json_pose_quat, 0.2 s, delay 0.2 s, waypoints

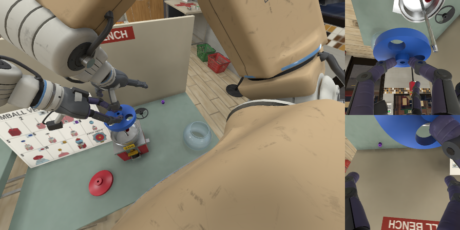R 437 -154 373, 47 -32 -82, 51 86 -5, 126, tips 0 -84 141, 0 83 141. L 361 -82 366, -5 -56 -82, 100 -9 0, 19, tips 0 18 146, 0 -17 146. Base. Head -44 53. Camera 71 -52 664, 43 -42 -80, -70 -71 0
{"right": {"position": [0.437, -0.154, 0.373], "rotation": [0.281, 0.246, 0.922, -0.100], "gripper": 0.126, "thumb": [0.000, -0.084, 0.141], "index": [0.000, 0.083, 0.141]}, "left": {"position": [0.361, -0.082, 0.366], "rotation": [0.199, 0.704, 0.645, -0.220], "gripper": 0.019, "thumb": [0.000, 0.018, 0.146], "index": [0.000, -0.017, 0.146]}, "base": [0.000, 0.000, 0.000], "head": [-0.776, 0.926]}

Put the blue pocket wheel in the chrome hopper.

{"right": {"position": [0.436, -0.154, 0.373], "rotation": [0.278, 0.247, 0.923, -0.097], "index": [0.000, 0.084, 0.141]}, "left": {"position": [0.375, -0.073, 0.392], "rotation": [0.205, 0.690, 0.661, -0.212], "gripper": 0.000, "thumb": [0.000, 0.005, 0.141], "index": [0.000, 0.001, 0.139]}, "base": [0.000, -0.001, 0.001], "head": [-0.765, 0.926]}
